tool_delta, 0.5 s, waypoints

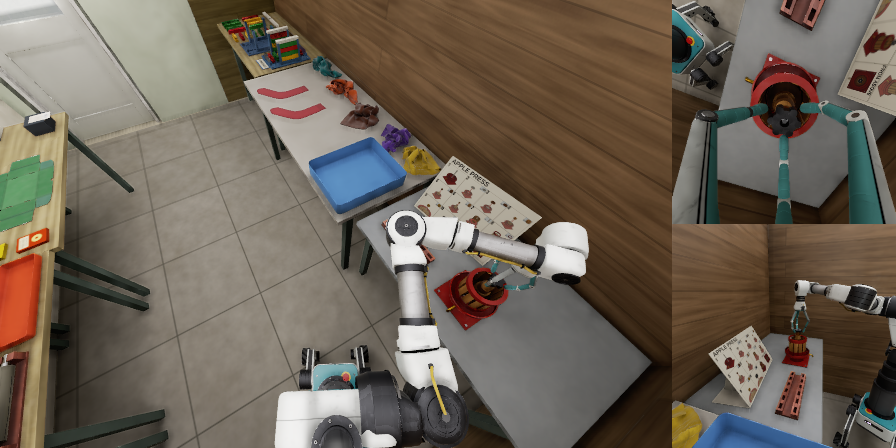R 547 807 265, 1 100 0, 92 -1 39, 57, tips 0 -34 199, 30 17 199, -31 18 199. Base. Camera 1047, 0 85 52, 100 0 0

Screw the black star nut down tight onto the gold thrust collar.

R499500500500500373500t500500500i500500500m500500500 B500500500
